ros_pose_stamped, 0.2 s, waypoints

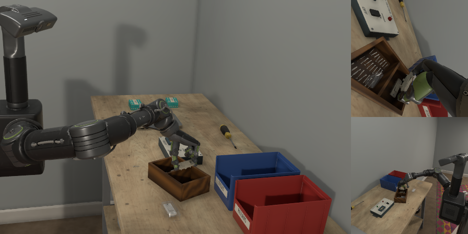R 587 -114 94, 4 -35 -94, 97 25 -5, 39, tips 17 11 114, 17 82 113, 6 50 62, -12 46 56, -26 45 51. Camera 191 -1323 727, 26 90 -35, 97 -25 6
pose: {position: {x: 0.5874, y: -0.1144, z: 0.0943}, orientation: {x: 0.597, y: 0.782, z: -0.127, w: 0.125}}
gripper: {position: 0.0393}
thumb: {thumb_x: 0.0166, thumb_y: 0.0105, thumb_z: 0.1136}
index: {index_x: 0.0167, index_y: 0.0818, index_z: 0.1129}
middle: {middle_x: 0.0064, middle_y: 0.0502, middle_z: 0.0617}
ring: {ring_x: -0.0119, ring_y: 0.0462, ring_z: 0.0560}
little: {little_x: -0.0255, little_y: 0.0450, little_z: 0.0513}

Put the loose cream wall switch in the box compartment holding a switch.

pose: {position: {x: 0.5874, y: -0.1148, z: 0.0917}, orientation: {x: 0.594, y: 0.784, z: -0.125, w: 0.128}}
gripper: {position: 0.0243}
thumb: {thumb_x: 0.0171, thumb_y: 0.0248, thumb_z: 0.1126}
index: {index_x: 0.0177, index_y: 0.0719, index_z: 0.1136}
middle: {middle_x: 0.0064, middle_y: 0.0502, middle_z: 0.0616}
ring: {ring_x: -0.0120, ring_y: 0.0462, ring_z: 0.0557}
little: {little_x: -0.0253, little_y: 0.0451, little_z: 0.0513}
